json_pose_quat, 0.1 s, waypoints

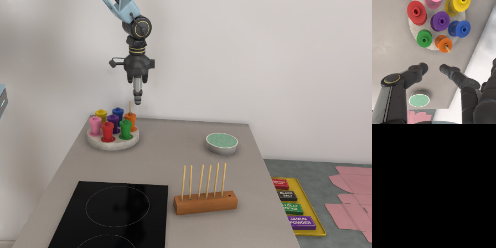R 635 233 203, 4 11 -99, 14 98 11, 25, tips 0 -25 176, 30 123 158, 0 23 178, -30 123 158. Camera 452 -1009 687, 27 86 -43, 96 -27 7
{"arm": {"position": [0.635, 0.233, 0.203], "rotation": [0.015, 0.069, 0.996, 0.055], "gripper": 0.025, "thumb": [0.000, -0.025, 0.176], "index": [0.030, 0.123, 0.158], "middle": [0.000, 0.023, 0.178], "ring": [-0.030, 0.123, 0.158]}}

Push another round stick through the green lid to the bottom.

{"arm": {"position": [0.675, 0.140, 0.203], "rotation": [0.015, 0.065, 0.997, 0.048], "gripper": 0.026, "index": [0.030, 0.124, 0.158], "ring": [-0.030, 0.125, 0.156]}}
